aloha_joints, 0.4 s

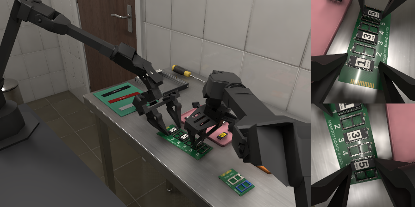R joints 47 45 55 9 72 134, 436 -27 28, -1 21 -98, 100 1 0, 36. L joints 36 31 91 47 43 95, 433 74 15, 0 -62 -79, -100 -1 0, 51. Camera -28 -350 473, 59 63 -51, 73 -68 0
[0.626, 0.544, 1.590, 0.817, 0.756, 1.665, 0.77, 0.814, 0.789, 0.956, 0.157, 1.251, 2.333, 0.54]

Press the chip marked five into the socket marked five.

[0.626, 0.544, 1.590, 0.817, 0.756, 1.665, 0.77, 0.819, 0.802, 0.941, 0.146, 1.264, 2.349, 0.39]
